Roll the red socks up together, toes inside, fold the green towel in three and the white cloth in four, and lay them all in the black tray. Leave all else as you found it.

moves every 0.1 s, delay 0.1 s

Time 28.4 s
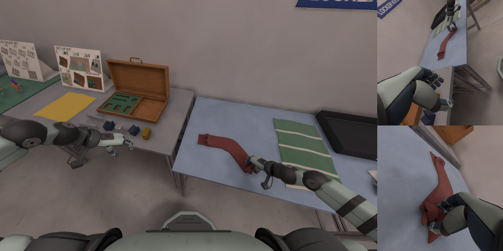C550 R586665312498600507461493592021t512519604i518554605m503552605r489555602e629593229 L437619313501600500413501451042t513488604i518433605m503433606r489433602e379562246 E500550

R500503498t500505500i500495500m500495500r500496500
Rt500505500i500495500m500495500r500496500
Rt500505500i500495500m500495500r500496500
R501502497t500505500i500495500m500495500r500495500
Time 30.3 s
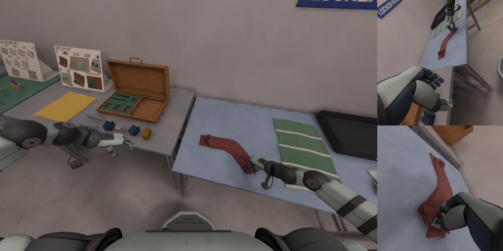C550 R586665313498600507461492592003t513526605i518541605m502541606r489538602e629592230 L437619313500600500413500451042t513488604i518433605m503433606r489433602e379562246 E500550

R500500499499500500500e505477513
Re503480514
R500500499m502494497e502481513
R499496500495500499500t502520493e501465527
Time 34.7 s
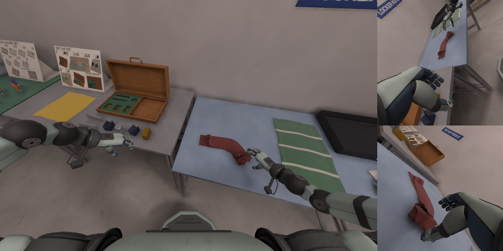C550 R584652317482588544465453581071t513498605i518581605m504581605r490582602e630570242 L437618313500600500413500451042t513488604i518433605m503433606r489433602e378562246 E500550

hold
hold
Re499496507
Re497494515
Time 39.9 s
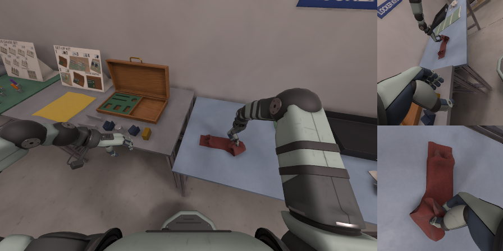C550 R571657344535572440463569562003t512527606i514543605m503541606r490538603e562559304 L437619312501600500413501451042t513488604i518433605m503433606r489433602e379562245 E500550

R498505503
hold
hold
hold
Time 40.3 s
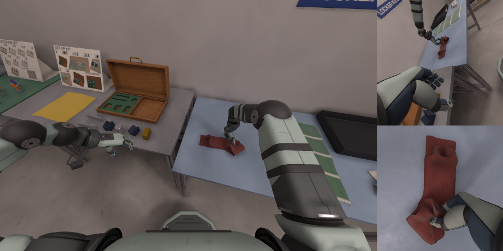C550 R570659346537568437466573559003t512526606i514542605m503541606r490538603e560562306 L437619312501600500413501451042t513488604i518433605m503433606r489433602e379563245 E500550

hold
R500498500501500501500t502518494i503492497m500499499r499505501
R500497500502500502500t500498500i503509502m499517502r498520503
R500496500503500502500t500478499i502533501m500530501r498535501
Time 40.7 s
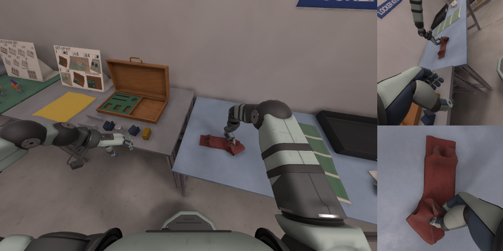C550 R570659346537569437465572560003t513526606i516542605m503542606r489541603e561561305 L437619312501600500413501451042t513488604i518433605m503433606r489433602e379563245 E500550

R500495500503499502500t500472499i501537501m500532500r500536499
R500495500504499503500t500473499i500531498
R500495500504500503500t500486499m500515498r502513497
R500495500504500503500t500495499
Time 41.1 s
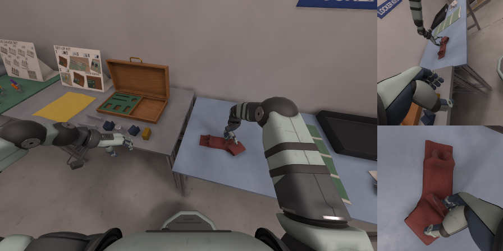C550 R570657347535573441462568563064t513500605i518578606m503575607r489578603e562558304 L437619312501600500413501451042t513488604i518433605m503433606r489433602e379563245 E500550

R499494502504500502500
R497488505505500503500
R496480507508500505500
R502476500515500509500
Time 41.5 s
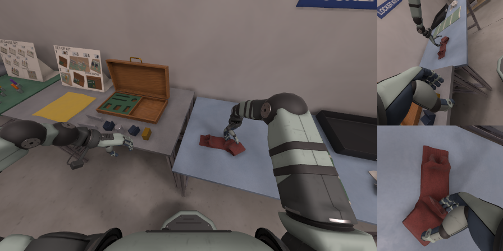C550 R568653349532578447460562567070t513498604i517581605m503581605r490582602e565552302 L437619312501600500413501451042t513488604i518433605m503433606r489433602e379563245 E500550

R509476489523500514500
R515478477530500519500
R519483469534500522500
R520497465535501522500
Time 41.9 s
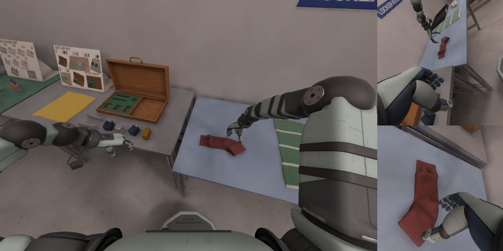C550 R572645345513597479450524583071t513498604i517581605m503581605r490582602e588536288 L437619312501600500413501451042t513488604i518433605m503433606r489433602e379563245 E500550

R520513464535502522500
R520521466532502520500
R520523468530503518500
R516516477521502512500
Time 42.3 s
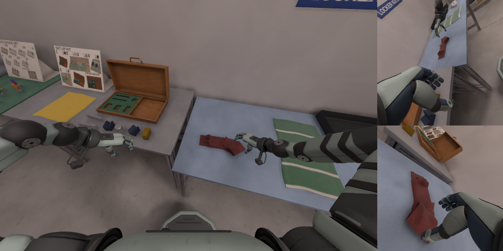C550 R577649332483594528453467582071t513498604i517581605m503581605r490582602e618557270 L437619313500600500413500451042t513488604i518433605m503433606r489433602e378562246 E500550

R509507489510501505500
hold
hold
R499500499
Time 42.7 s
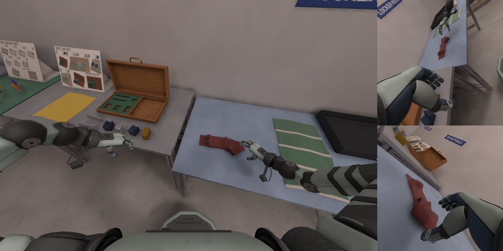C550 R580652329477588542458452577071t513498604i517581605m503581605r490582602e622564266 L437619313500600500413500451042t513488604i518433605m503433606r489433602e379562246 E500550

hold
hold
R500500497
hold
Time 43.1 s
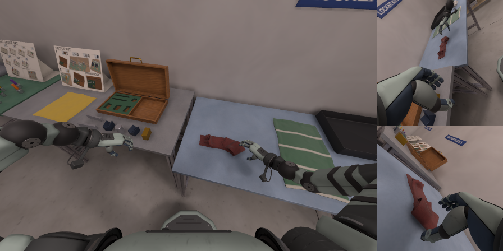C550 R580653328477588541457453577071t513498604i517581605m503581605r490582602e622564266 L437619313500600500413500451042t513488604i518433605m503433606r489433602e378562246 E500550

hold
hold
R500503503502499501500t500503500i500498500m500498500r500497500
R500508507503497502500t500505500i500496500m500495500r500494500
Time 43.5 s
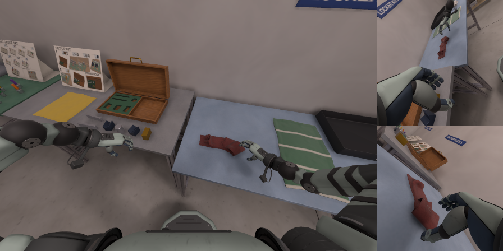C550 R580653328476588541457452577071t513498604i517581605m503581605r490582602e622566266 L437619313500600500413500451042t513488604i518433605m503433606r489433602e379562246 E500550

R501512510505495503500t500505500i500496500
R501513512506495503500t500505500i500496500m500495500r500494500
R500513512506495503500t500505500i500496500m500495500r500494500
R498511512505496503500t500505500i500496500m500495500r500494500
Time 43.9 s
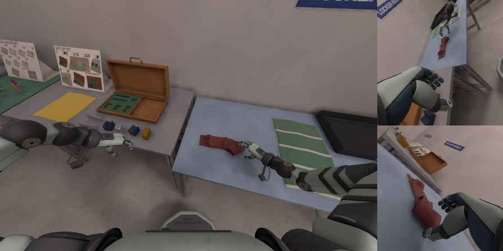C550 R580658333470584546454445570060t513504604i517576605m503576605r490575602e621575270 L437619313500600500413500451042t513488604i518433605m503433606r489433602e378562246 E500550

R496508511503498502500t500505500i500496500m500495500r500495500
R494505509t500504500i500496500m500495500r500495500
R495503505t500504500i500495500m500495500r500495500
R497502502t500504500i500495500m500495500r500495500
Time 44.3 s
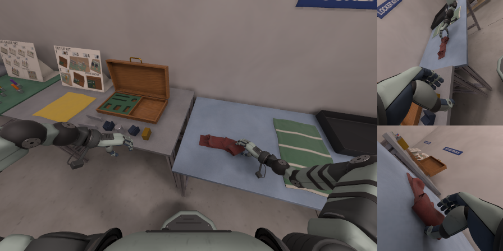C550 R578661338467581548454442567049t513509604i517571605m503570605r490568602e619580274 L437619313500600500413500451042t513488604i518433605m503433606r489433602e378562246 E500550

R499502500t500504500i500495500m500495500r500495500
R500502500t500504500i500495500m500495500r500495500
Rt500504500i500495500m500495500r500495500
R500501500t500504500i500495500m500495500r500495500
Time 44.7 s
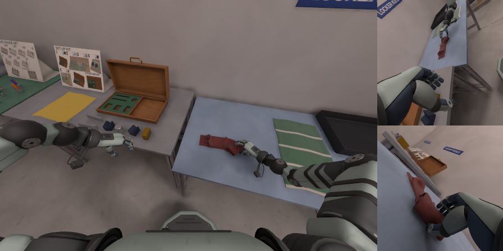C550 R578662338467581548454442567037t513515604i517565605m503564605r490562602e618581275 L437619313500600500413500451042t513488604i518433605m503433606r489433602e379562246 E500550

R499502500t500504500i500495500m500495500r500496500
Rt500504500i500495500m500495500r500496500
R500501500t500503500i500494500m500495500r500496500
R500501500t500503500i500494500m500495500r500496500
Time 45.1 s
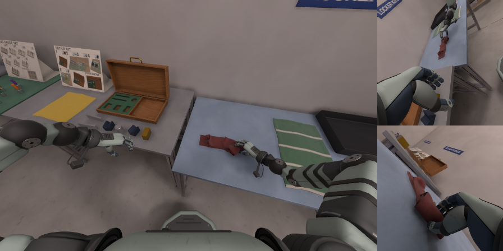C550 R578663339467581548454442567027t513519604i517559606m503558605r490557602e618581275 L437619313500600500413500451042t513488604i518433605m503433606r489433602e379562246 E500550

R499502500t500504500i500494500m500495500r500496500
Ri500494500m500494500r500496500
R500501500t500503501i500494500m500494500r500496500
R500501500t500503500i500493499m500494499r500496500
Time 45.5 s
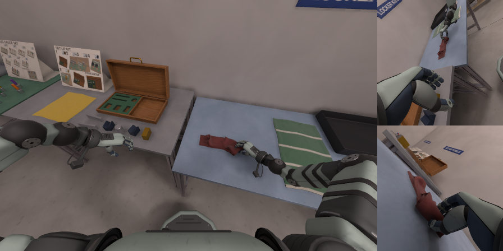C550 R578663339467581548454442567017t513523604i517553606m503552606r490552602e618582275 L437619313500600500413500451042t513488604i518433605m503433606r489433602e379562246 E500550

Rt500504500i500493499m500494499r500496500
Rt500505500i500493500m500494500r500496500
R500499499500499500500t500505500i500494500m500494500r500496500
R499497499498498498500t500506500i500492499m500494500r500495500e502494498
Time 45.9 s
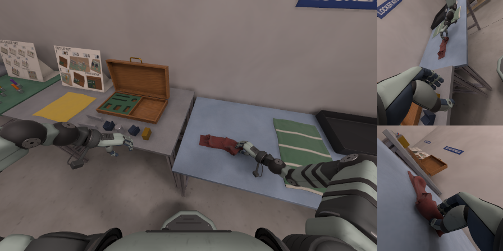C550 R578663339467581548454442567010t513525605i517549607m503547606r490548602e618582276 L437619313500600500413500451042t513488604i518433605m503433606r489433602e379562246 E500550

R497488501491494493500t500502499i500490497m500492498r500495500e506472494 Le500498500
R494477502485490488500t500504499i500494498r500495500e504452493
R488473504480486482500t501513496i500491497m501495497r500494500e489440507
R482474508476483476500t502521494i499490496m501495497
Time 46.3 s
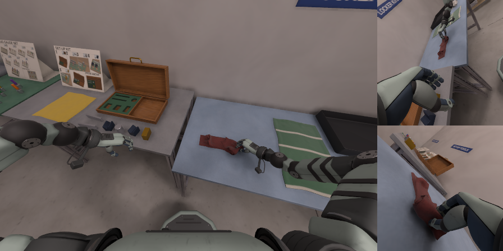C550 R576658339473591532441458569008t513523606i518544606m502542606r490542602e617565275 L437618313500600500413500451042t513488604i518433605m503433606r489433602e378562246 E500550

R477479513475482472500t502525492i499487495m501494497
R473486516476481469500m501494497
R471495517478481467500
R470501516480481466500t501525492i496488495m501493497
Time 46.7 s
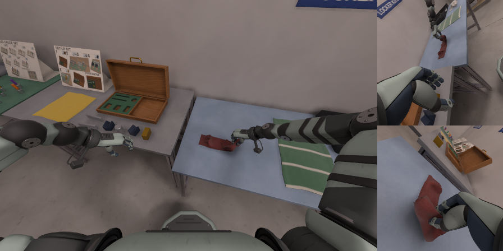C550 R568651344510599494417511555005t514525606i521542606m503543606r490539603e589546293 L437619313500600500413500451042t513488604i518433605m503433606r489433602e379562246 E500550

R470508514482483465500
R470515513484485464500
R473519512488489470500m501493497
R479519509493494480500t501526491i495489495
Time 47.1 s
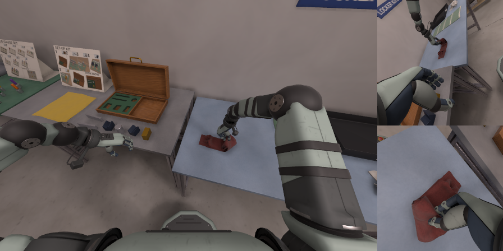C550 R558654350559578478427563526005t514524606i521541605m503542606r490539603e552555304 L437619312500600500413500451042t513488604i518433605m503433606r489433602e379562245 E500550

R488514505497498490500
R497507501i497488495
R501502499501500499500
Rm500493496
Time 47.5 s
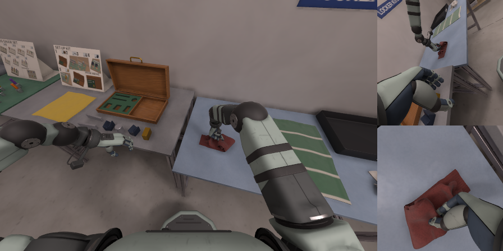C550 R553659353569568476435573521004t513525606i514542605m504542606r490539602e545563304 L437618312500600500413500451042t513488604i518433605m503433606r489433602e379562245 E500550

hold
hold
R500498500500500502500t501523493i502490496m500496498r499502501
R500496500501500503500t500505498i502506501m499512501r499512502
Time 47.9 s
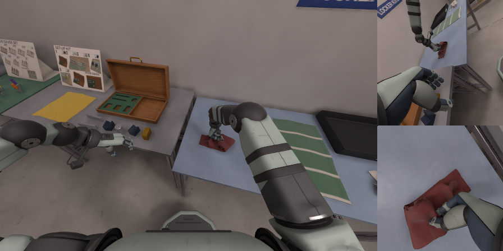C550 R553659353570568477436573521004t513525606i515542605m504542606r490539602e545563305 L437619312501600500413501451042t513488604i518433605m503433606r489433602e379562245 E500550

R500495499502500504500t499483500i502526503m499529502r498533502
R499495499502499504500t499473498i500537501m500537499r498538499
R499495499501499504500t500470498i499534498r501526499
R499495499501500504500t500483498i500520497r502512498
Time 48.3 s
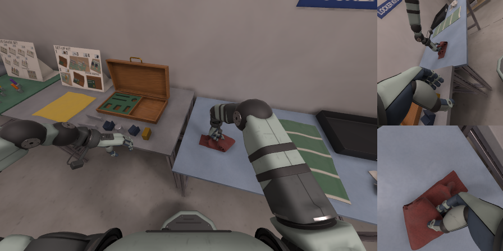C550 R552657353566572479431569523048t513508606i518566609m503572607r487571604e547559304 L437619312500600500413500451042t513488604i518433605m503433606r489433602e379562245 E500550

R499496499501500504500t500494499i500511497r502507498
R498494500502500505500i501504499
R494486501502500506500t500501500
R493479502503500509500e517484497
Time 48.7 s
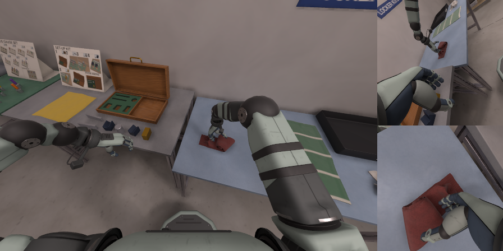C550 R551655353561577480427564524071t512497604i518581606m503581605r489581602e550556304 L437619312501600500413501451042t513488604i518433605m503433606r489433602e379562245 E500550

R502475499506500519500
R516475494509500528500
R530479490511501536500
R538485486513503541500
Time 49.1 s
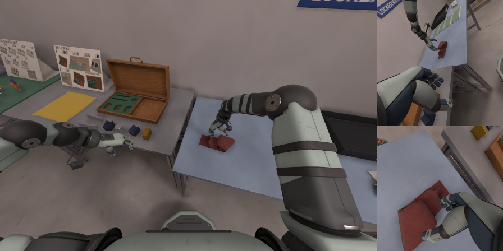C550 R553646353535593489412537529070t512498604i518581606m504581605r489582602e576546298 L437619312501600500413501451042t513488604i518433605m503433606r489433602e380562245 E500550

R541500481516507542500
R540515478517512540500
R537523477515514536500
R532521481513512530500
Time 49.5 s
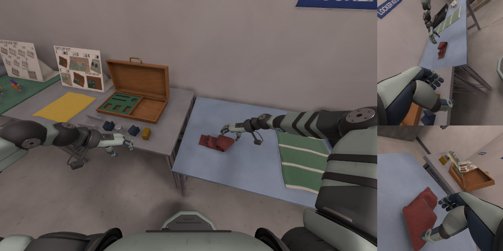C550 R566648346478597512412475541070t512498604i518581606m503581605r489582602e611562281 L437619313500600500413500451042t513488604i518433605m503433606r489433602e378562245 E500550

R521513487508508518500
R508505494
R499500499
hold
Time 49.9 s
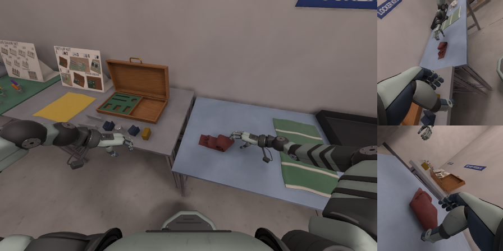C550 R572652342460588524424453545070t512498604i518581606m504581605r489582602e617572276 L437619313500600500413500451042t513488604i518433605m503433606r489433602e378562246 E500550

R499501499500501500500t500502500m500498500r500497500
R497504500502503502500t500505500i500496500m500495500r500494500
R493509502503506504500t500505500
R490514503504509506500t500505500m500495500r500494500
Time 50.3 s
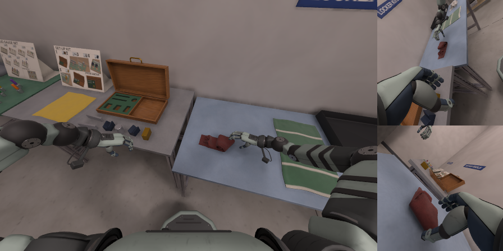C550 R572654343459587527426451547065t513501604i518579606m504578605r489578602e617575276 L437619313500600500413500451042t513488604i518433605m503433606r489433602e379562246 E500550

R487516505504511507500t500505500i500496500m500495500r500494500
R487514506504509506500t500505500m500495500r500494500
R488510506503506504500t500505500i500496500m500495500r500495500
R491506505t500505500i500496500m500495500r500495500
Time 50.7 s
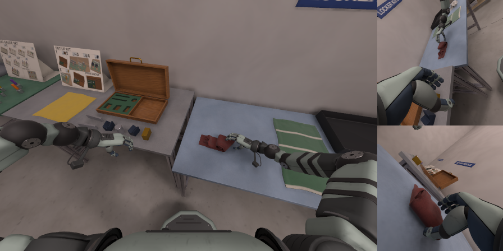C550 R566660346456582537438442553054t513506604i518575606m504572605r489571602e615584278 L437619313500600500413500451042t513488604i518433605m503433606r489433602e379562246 E500550

R494504504t500504500i500496500m500495500r500495500
R496502502t500504500i500496500m500495500r500495500
R498501500t500504500i500496500m500495500r500495500
R500501499t500504500i500496500m500495500r500495500
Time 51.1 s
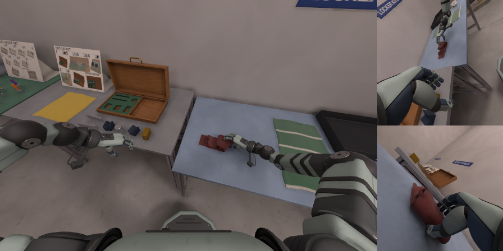C550 R564662348456581538439441553044t513511604i518570606m504566605r489565602e614586279 L437619313500600500413500451042t513488604i518433605m503433606r489433602e379562246 E500550

R500501499t500504500i500496500m500495500r500495500
R500501499t500504500i500495500m500495500r500495500
R499501500t500504500i500495500m500495500r500496500
R499502500t500504500i500494500m500495500r500496500
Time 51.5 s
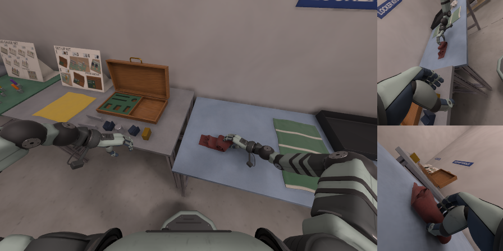C550 R564662348456581538439441553034t513516604i518565606m504560605r489559602e614586279 L437619313500600500413500451042t513488604i518433605m503433606r489433602e379562246 E500550

Rt500504500i500494500m500495500r500496500
R500502499t500504500i500494500m500495500r500496500
Rt500504500i500493500m500494500r500496500
R500502499t500504500i500493500m500494500r500496500
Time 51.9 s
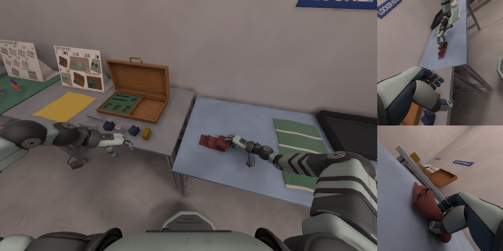C550 R564663348456581538439441553023t513521604i518559606m504555606r489554602e613587280 L437619313500600500413500451042t513488604i518433605m503433606r489433602e379562246 E500550

Rt500504500i500493499m500494499r500496500
R500502499t500504500i500492499m500494499r500496500
R499502499t500504500i500492499m500494499r500496500
Rt500505500m500494500r500495500
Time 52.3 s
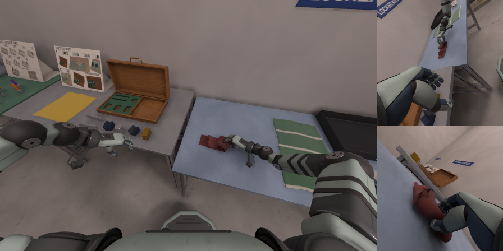C550 R564663348456581538439441553014t513524605i518552606m504550606r489550602e613587280 L437619313500600500413500451042t513488604i518433605m503433606r489433602e379562246 E500550

R500502499t500505500i500493500m500494500r500495500
Rt500501500i499492499m500493499r500495500
R500500499499500499500t500503499i499493499m500497498r500495500
R498493500496497494500t501511497i499492497m500494497r500494500
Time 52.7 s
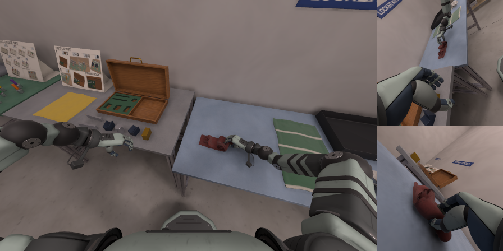C550 R563663348455581539439441553011t513524605i518549607m503547607r489544602e613587280 L437619313500600500413501451042t513488604i518433605m503433606r489433602e379562246 E500550

R495485500492493489500t501519495i499490496m500493497
R490475501488489483500t502523493i499487495m500492497e493450511
R485470502485487478500i499488495e482440515
R478471505484484472500
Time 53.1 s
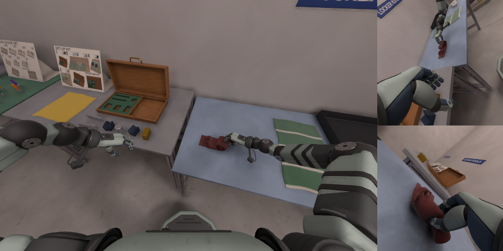C550 R561656348468592522424461552007t513526605i517547606m503545606r489540603e610568284 L437619313500600500413500451042t513488604i518433605m503433606r489433602e378562245 E500550

R472477508484483469500m501493497r500498500
R467485510485483466500
R464493510487482465500m501493497
R464501509489482464500i500488496
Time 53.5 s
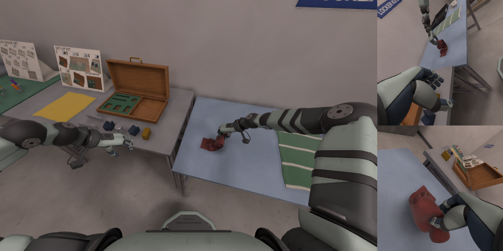C550 R550649351511599497407511534006t514526605i517546606m503544606r489539603e580549298 L437619313500600500413500451042t513488604i518433605m503433606r489433602e379562245 E500550

R465510508491484465500t500522493
R466517507494486466500t500522492
R471522505496490470500i500488495
R476522504498494479500t500522492i499487495m501493497
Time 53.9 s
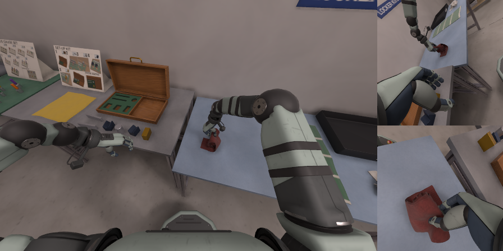C550 R538653355558581493420559510005t515526605i517546606m503543606r489538603e544559303 L437619312501600500413501451042t513488604i518433605m503433606r489433602e379562245 E500550

R483519503499497488500
R492512501t500522492
hold
hold
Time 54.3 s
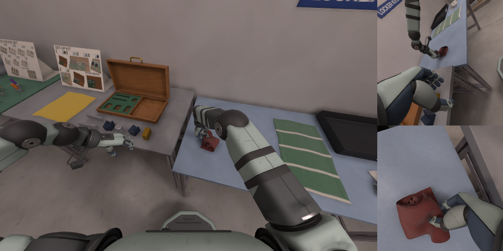C550 R533659357571571493430571506005t514527605i516545606m503543606r489538603e535568303 L437619312501600500413501451042t513488604i518433605m503433606r489433602e379562245 E500550

hold
hold
hold
hold
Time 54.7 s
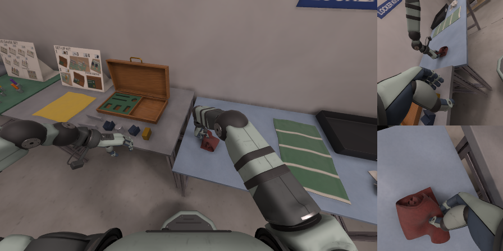C550 R532659357570571494430571506005t514527605i516545606m503543606r489538603e535568303 L437619312501600500413501451042t513488604i518433605m503433606r489433602e379562245 E500550

hold
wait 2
R500498500500500501500t500518494i501492497m501497498r500504501
R500497500500500502500t499500499i502509501m500514501r498517503
R500496499501500504500t498479500i502525501m500532500r498535501
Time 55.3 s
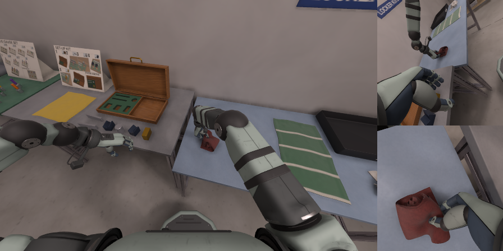C550 R532659357570572494429570506007t514527605i517547606m503546606r489543604e535568303 L437619312501600500413501451042t513488604i518433605m503433606r489433602e379562245 E500550

R499495499501500504500t498471499i501533499m500534499r498536499
R499494499501501504500t499470498i500528498m501525498r501523498
R499495498500500504500t500484498m501512498r503511498
R499495499500500505500t500494499i500505499r503506498
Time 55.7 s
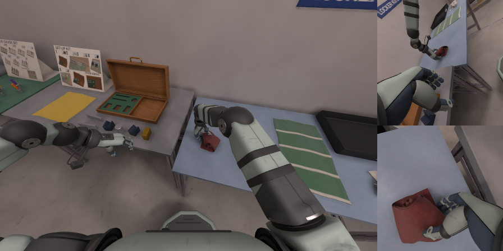C550 R531657357565576494425566507069t513498604i518580606m503579605r488577603e538565303 L437619312501600500413501451042t513488604i518433605m503433606r489433602e379562245 E500550

R498494499500500505500
R495487499501500506500t500501500
R492479499501500510500
R502475499501501519500
